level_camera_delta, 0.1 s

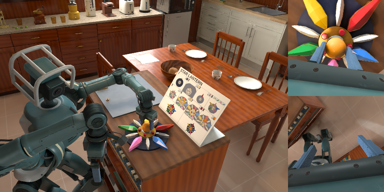R -133 632 530, 0 100 0, -1 0 -100, 110. L 38 841 979, 7 99 9, 77 0 -64, 51. Base. Camera 911, 1 55 83, 100 -2 0

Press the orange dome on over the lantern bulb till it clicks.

R500500500 L501503501500500500490 B500500500
